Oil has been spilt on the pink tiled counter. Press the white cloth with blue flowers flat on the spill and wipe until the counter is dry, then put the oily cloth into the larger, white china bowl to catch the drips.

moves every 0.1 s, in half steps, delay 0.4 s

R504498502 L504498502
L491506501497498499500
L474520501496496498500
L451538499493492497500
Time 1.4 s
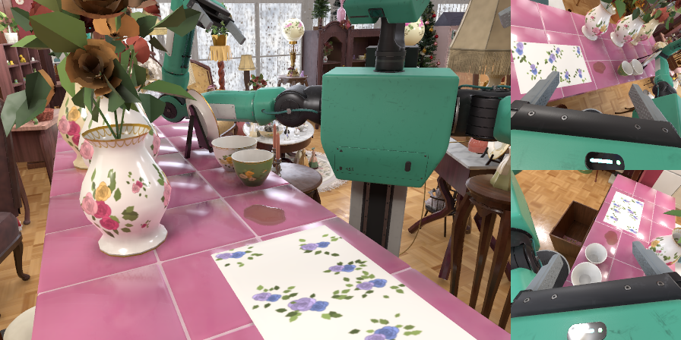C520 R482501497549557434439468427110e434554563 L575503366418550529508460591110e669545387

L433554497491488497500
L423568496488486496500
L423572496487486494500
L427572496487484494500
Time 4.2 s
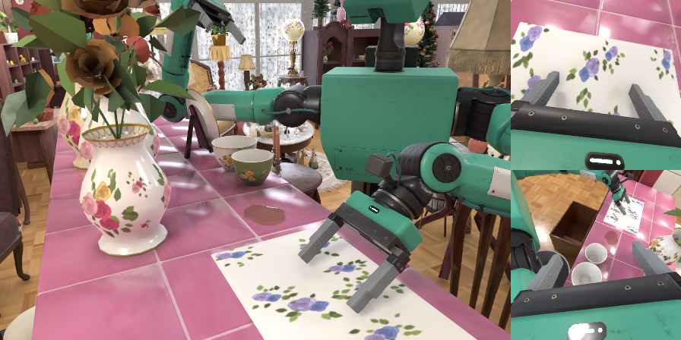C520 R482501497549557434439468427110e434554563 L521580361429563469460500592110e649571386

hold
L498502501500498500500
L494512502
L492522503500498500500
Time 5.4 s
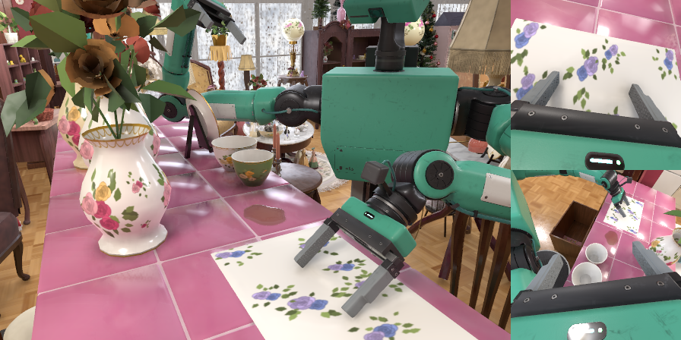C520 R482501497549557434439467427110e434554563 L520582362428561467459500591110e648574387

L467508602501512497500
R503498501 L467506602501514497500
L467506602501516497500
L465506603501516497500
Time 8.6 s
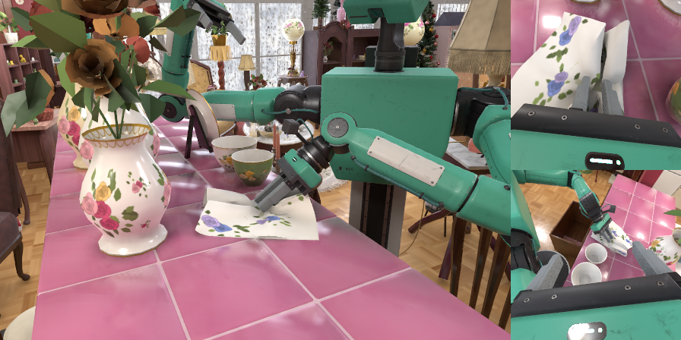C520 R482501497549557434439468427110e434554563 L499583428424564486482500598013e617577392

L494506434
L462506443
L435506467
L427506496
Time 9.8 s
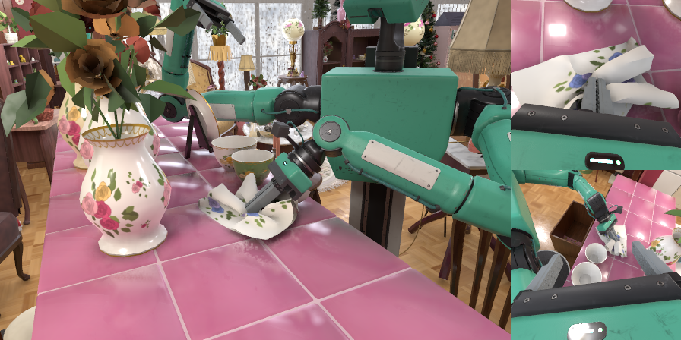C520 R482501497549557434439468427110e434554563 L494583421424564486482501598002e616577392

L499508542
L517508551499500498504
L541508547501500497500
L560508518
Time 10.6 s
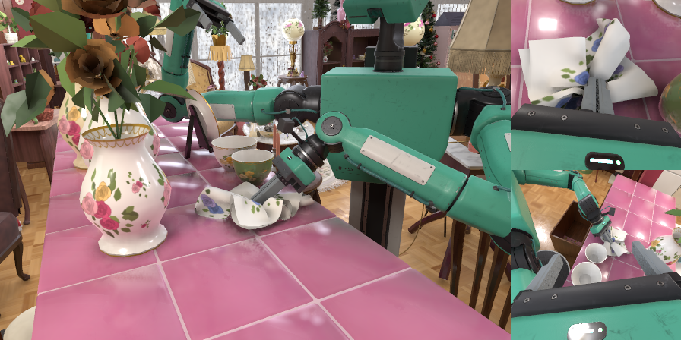C520 R482501497549556434439468427110e434554563 L498583431424563486482501598002e614578393

L448510441
L431510476
L433510511
L460508544
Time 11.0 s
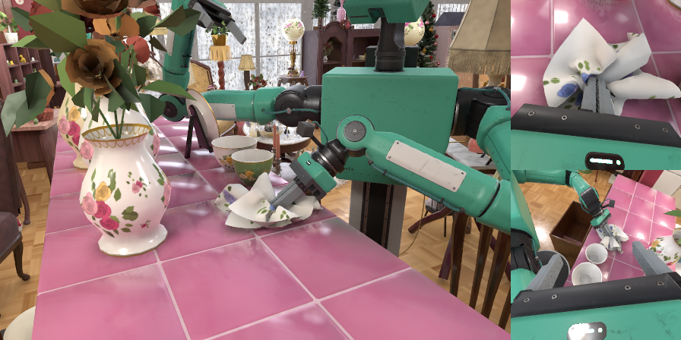C520 R483501497549557434439467427110e434554563 L505583420424563487483500598002e625579390

L492508560
L532508555
L562508535
L575508498
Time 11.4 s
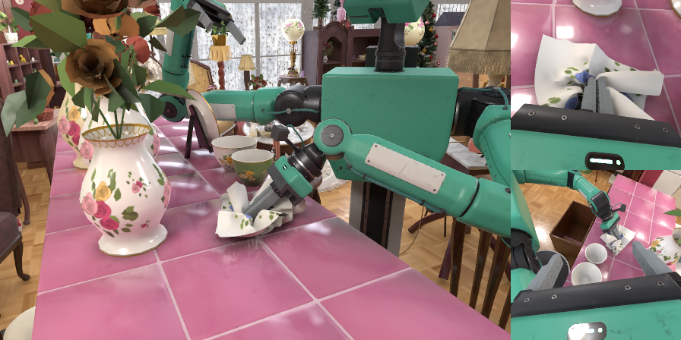C520 R482501496549557434439468427110e434554563 L492583417424564486482500598002e617577392

L571508462
L543508435
L511510423
L474510436
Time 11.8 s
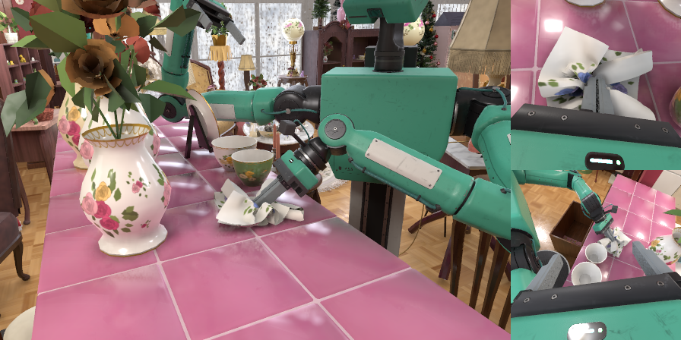C520 R482501497549557434439468427110e434554563 L499583426424563486482500598002e617579393

L449510460
L442510500
L454510536
L483510562
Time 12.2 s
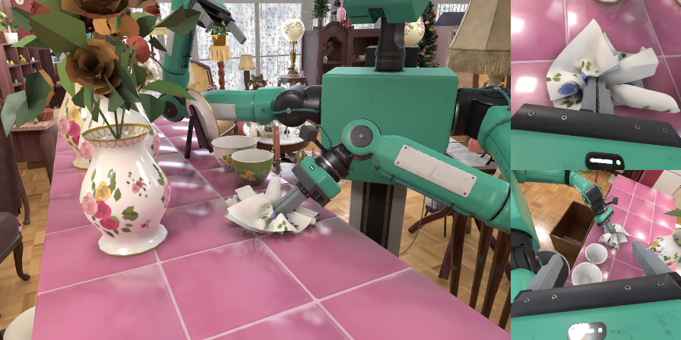C520 R483501497549557434439468427110e434554563 L505583413424564487482500598002e628580390

L517508573
L553508558
L578508530
L580508490
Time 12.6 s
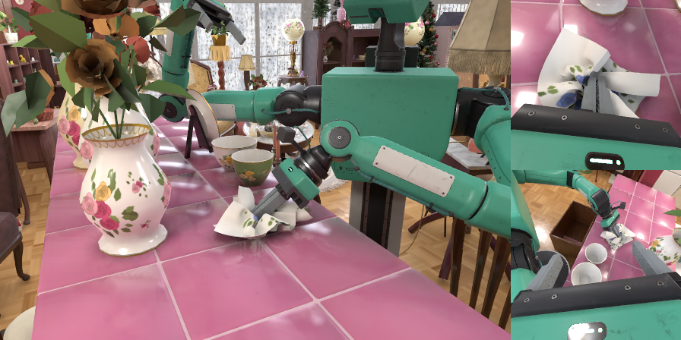C520 R482501496549557434439468427110e434554563 L495583414424564485482501598002e620578392

L565508457
L528510441
L492510438
L459510457
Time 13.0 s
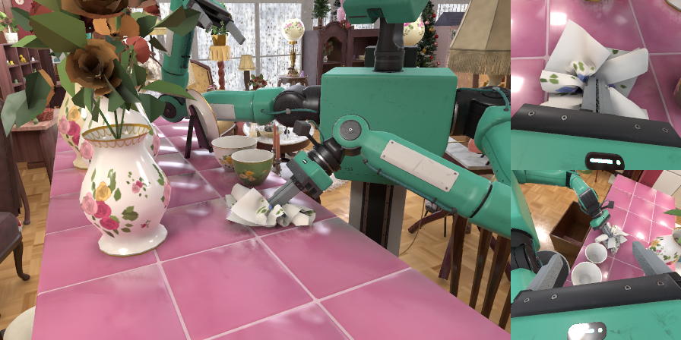C520 R482501497549557434439468427110e434554563 L506583423424563486482500598002e623581391

L439510488
L441510530
L457508562
L494508578
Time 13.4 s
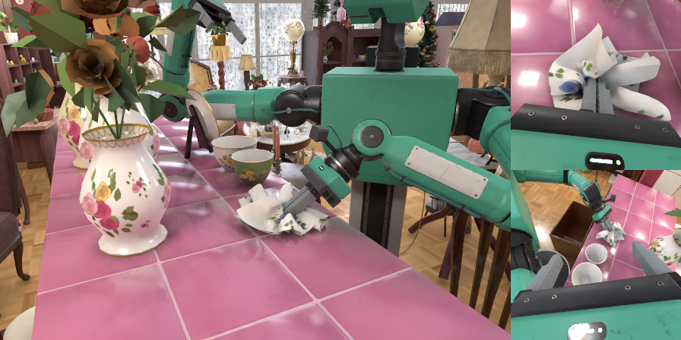C520 R483501497549557434439467427110e434554563 L509583413424564487482500598002e632581390

L529508579
L559508552
L573508519
L560508479
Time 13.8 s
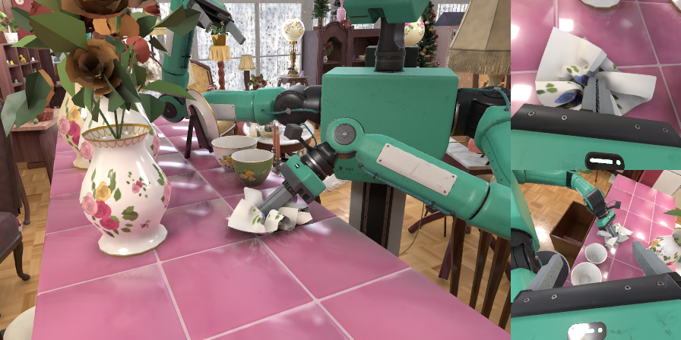C520 R482501496549557434439468427110e434554563 L499583419424564485482501598002e621580392

L537510451
L499510441
L465510444
L436510473
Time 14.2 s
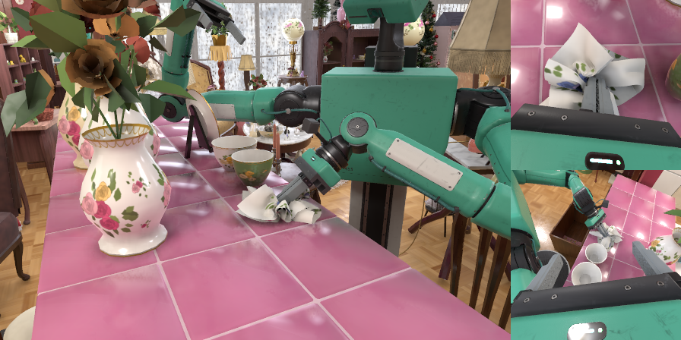C520 R482501497549557434439468427110e434554563 L510583427424563486482500598002e625582392

L424510505
L437508535
L458508549
L481508539
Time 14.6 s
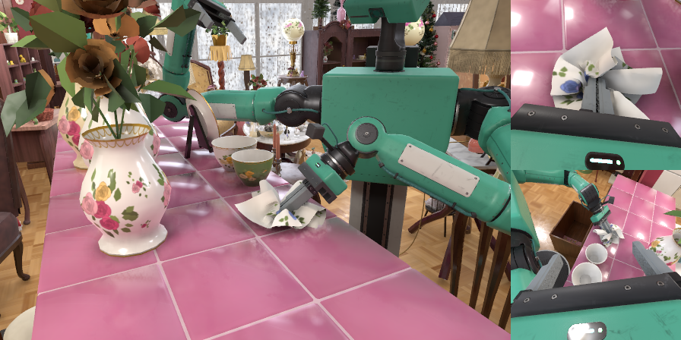C520 R483501497549557434439467427110e434554563 L507583417424564486482500598002e630582390

hold
hold
L501508504
hold
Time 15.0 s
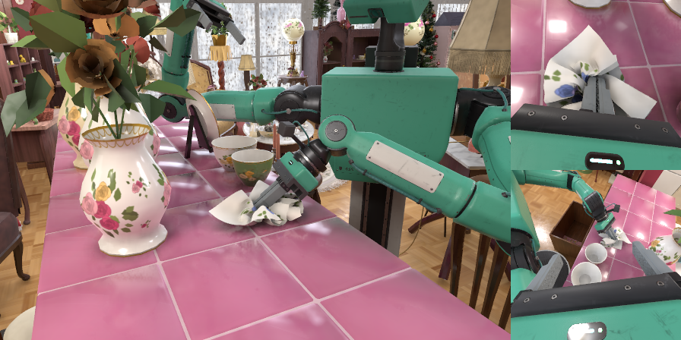C520 R482501497549557434439468427110e434554563 L496583423424564486482501598002e617581393

hold
L506508516
L512508535
L530508545
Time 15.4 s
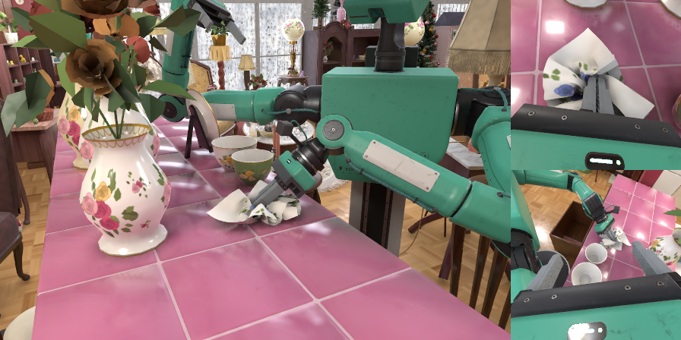C520 R482501497549557434439468427110e434554563 L496583424424564486482501598002e615581394

L552508538
L560508508
L558508471
L532508443
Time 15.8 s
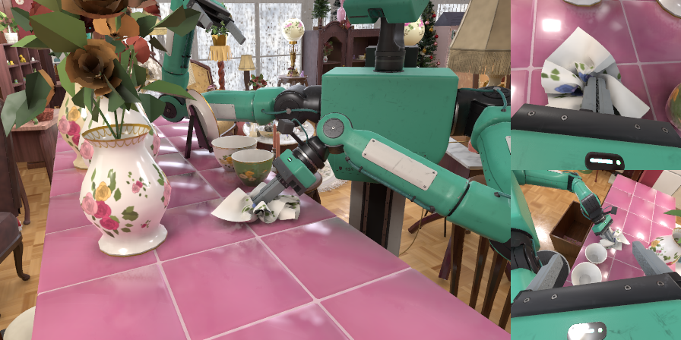C520 R482501497549557434439468427110e434554563 L497583428424563486482501598002e614581394

L497508427
L461508435
R498500501 L433508458
L427508496
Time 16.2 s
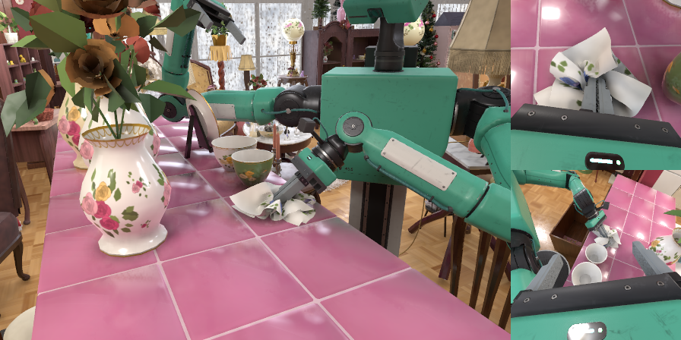C520 R482501497549557434439468427110e434554563 L507583428424563486482500598002e622583392

L435508532
L466508554e452500515
L502508564e477502508
R506498501 L517494551
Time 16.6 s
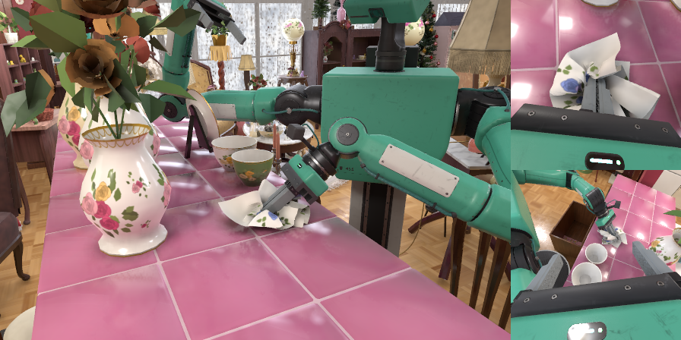C520 R482501497549557434439468427110e434554563 L498583417424564486482500598002e622581392

L513472527502502499500
L508438512
L507408510500502500500
L509392518499504503500
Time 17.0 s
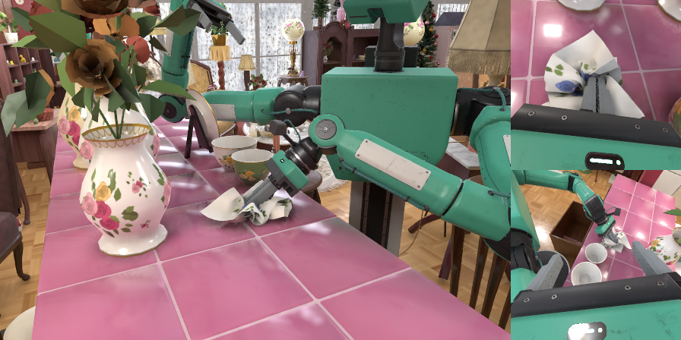C520 R482501497549557434439468427110e434554563 L493583427424564485482501598002e612580395

L514390524
R504498502 L521396534499502503500
L524402547498504501500
L529414562498504501500
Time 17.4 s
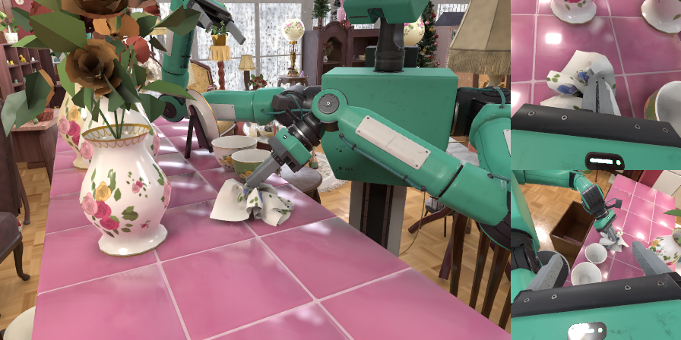C520 R482501496549557434439468427110e434554563 L494569430424564487483500599002e609574394

L537426574501504502500
L542446580501504502500
L542462580
L537478574499502503500
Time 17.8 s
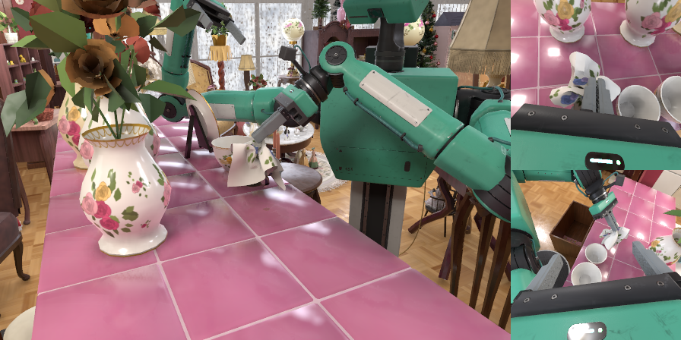C520 R482501496549557434439468427110e434554563 L498547438423563489486501599002e604560394

L531490561
L522496540500502500500
hold
L505498504
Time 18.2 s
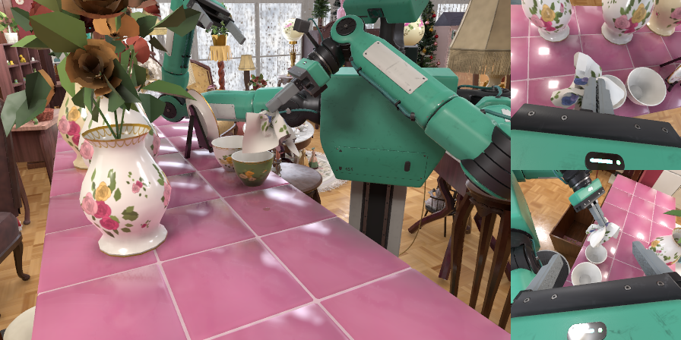C520 R482501497549557434439468427110e434554563 L507537455422562490488500599002e599550396

hold
hold
hold
hold
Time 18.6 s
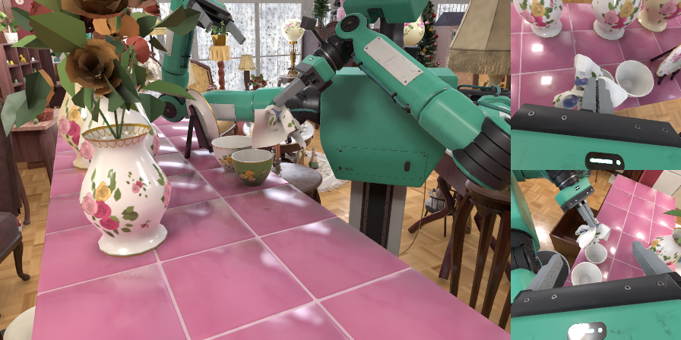C520 R482501497549557434439468427110e434554563 L510537461422562491489500599002e596547397

hold
hold
hold
hold
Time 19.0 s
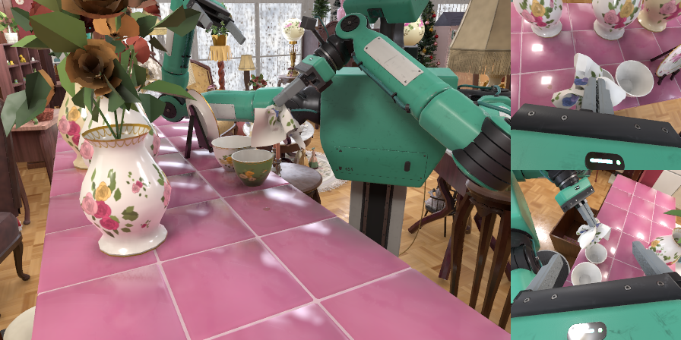C520 R482501497549557434439468427110e434554563 L510537461422562491489500599002e596547397

hold
hold
hold
hold
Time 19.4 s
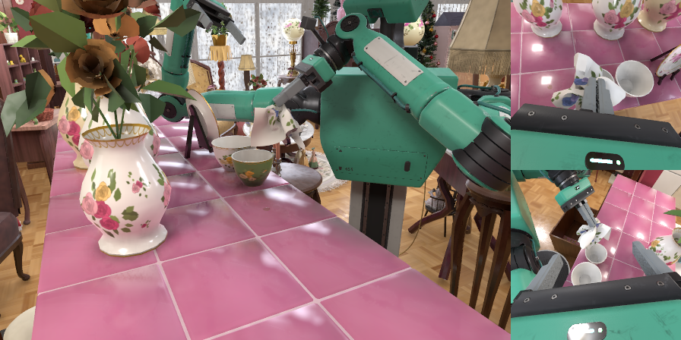C520 R482501497549557434439468427110e434554563 L510537461422562491489500599002e596547397

hold
hold
hold
hold
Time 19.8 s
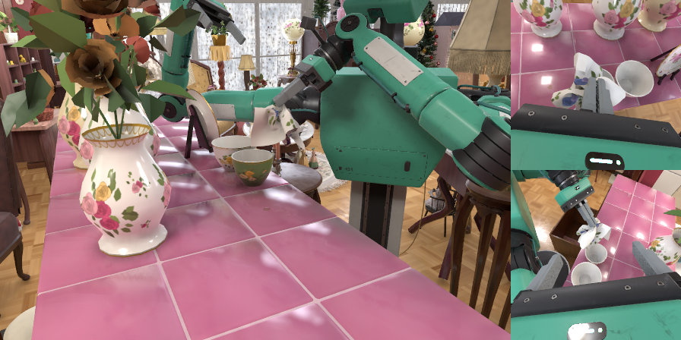C520 R482501497549557434439468427110e434554563 L510537461422562491489500599002e596547397

hold
hold
hold
hold
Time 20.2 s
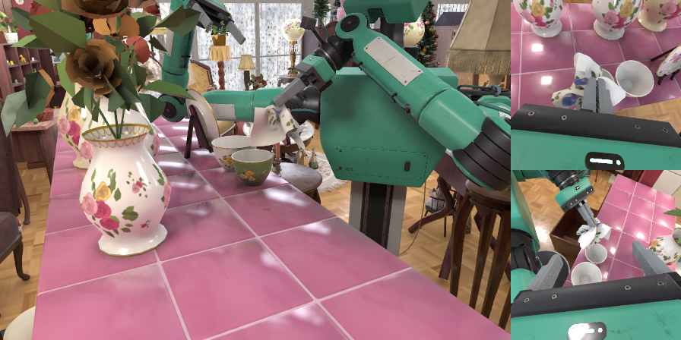C520 R482501497549557434439468427110e434554563 L510537461422562491489500599002e596547397

hold
hold
hold
hold
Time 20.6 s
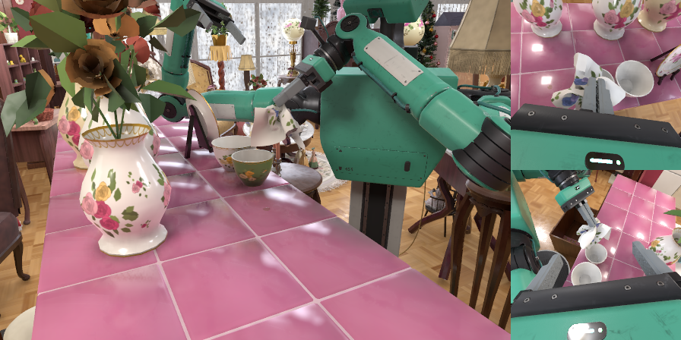C520 R482501497549557434439468427110e434554563 L510537461422562491489500599002e596547397

hold
hold
L501504483
L497510459500498500500
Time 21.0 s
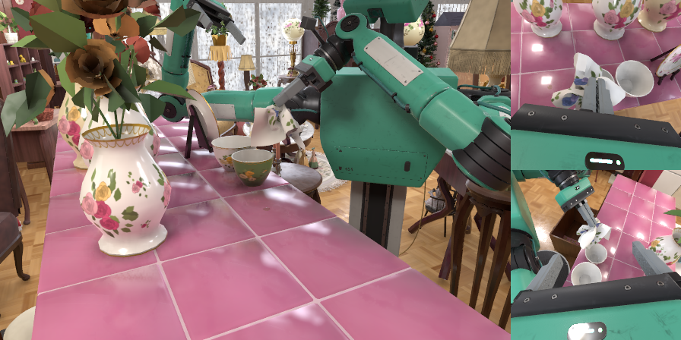C520 R482501497549557434439468427110e434554563 L510537461422562491489500599002e596547397

L493518432500496500500
L491524417501496497500
L489532411501494497500
L488538414501494497500
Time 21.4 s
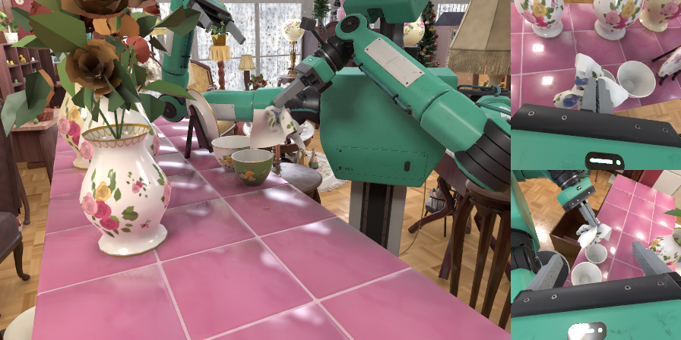C520 R482501497549557434439468427110e434554563 L509537459422562491489500599002e597548397

L491550422499494498500
L492562431499494498500
L495576446
L497584459
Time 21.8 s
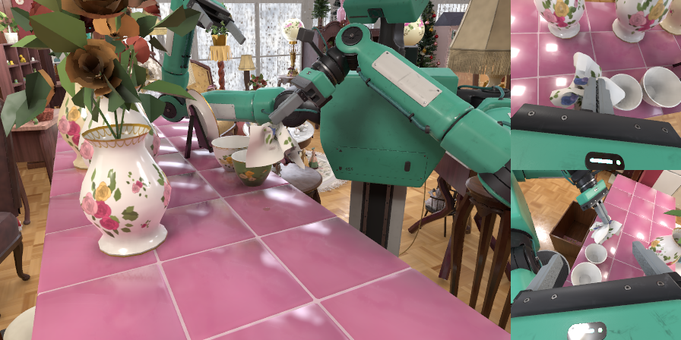C520 R482501496549557434439468427110e434554563 L507543441423563488485500599002e605555393

L499590477
L501592487
L502584496
L503570501
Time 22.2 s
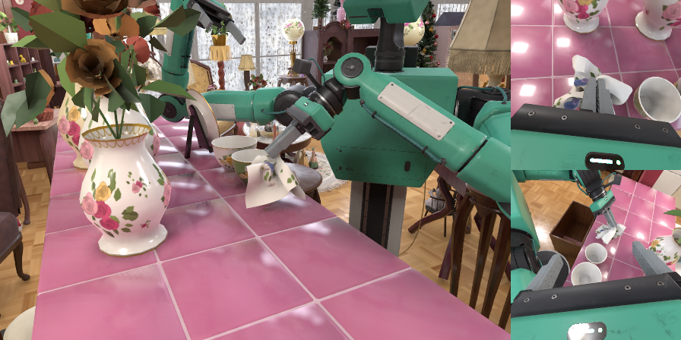C520 R482501497549557434439468427110e434554563 L504558427425564486482500598002e613564390

L504552502
L504538502
L504518502
hold
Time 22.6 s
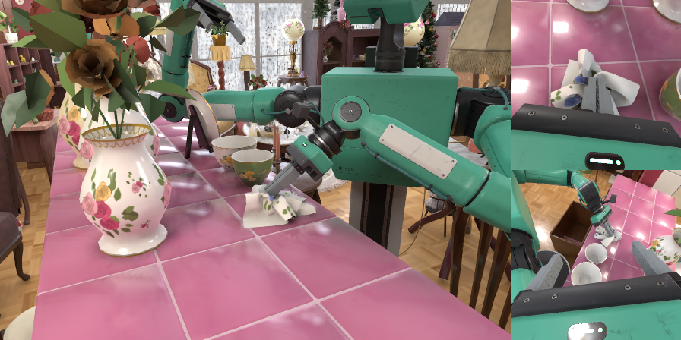C520 R482501497549557434439468427110e434554563 L504577425425564486482500598002e619577391

L501506502
hold
hold
L493506497
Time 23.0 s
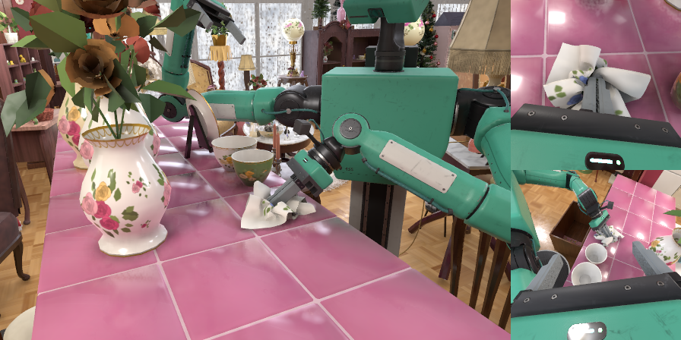C520 R482501497549557434439468427110e434554563 L504583425424563486482500598002e622583392

L473506492
L459506489
L460508498
L479508512
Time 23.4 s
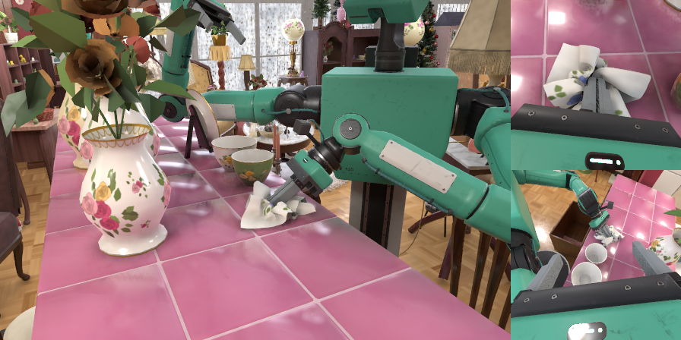C520 R482501497549557434439468427110e434554563 L504583425424563486482500598002e622583392

L512508528
L543508539
L565508540
L566508530
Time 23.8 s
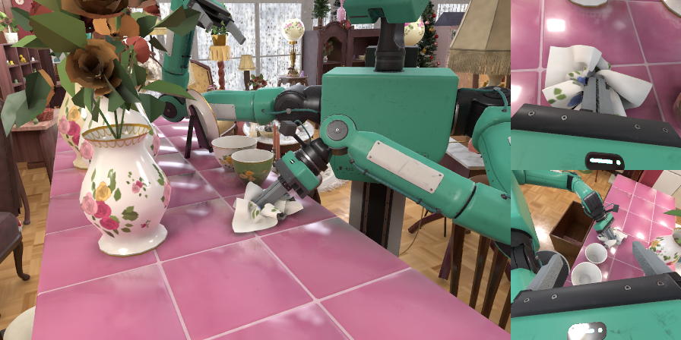C520 R482501497549557434439468427110e434554563 L497583424424564486482500598002e617582394

L547508512
L516508494
L478508478
L451508470
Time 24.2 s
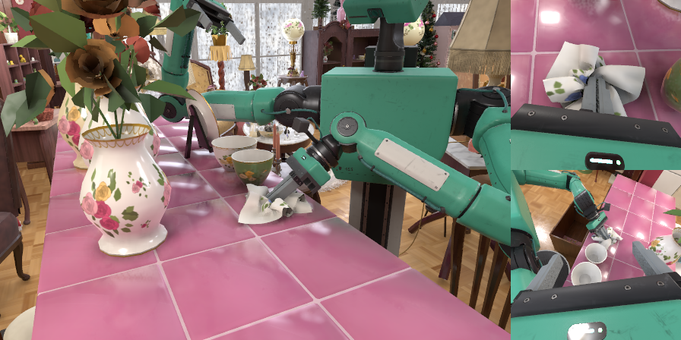C520 R482501497549557434439468427110e434554563 L505583430423563485482501598002e619584393

L432508471
L437508484
L459508503
L492508520
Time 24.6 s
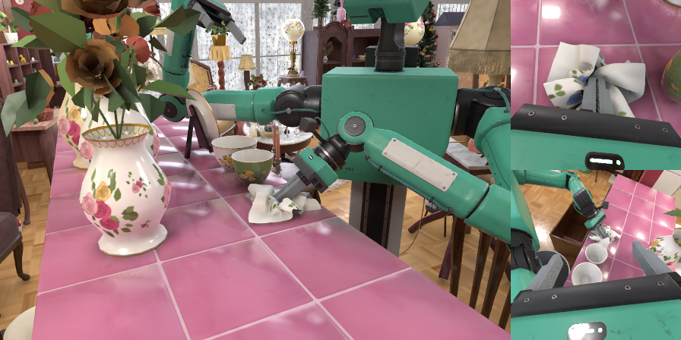C520 R483501497549557434439467427110e434554563 L506583429424563486482500598002e622584393

L528508534
L555508540
L569508535
L560508518
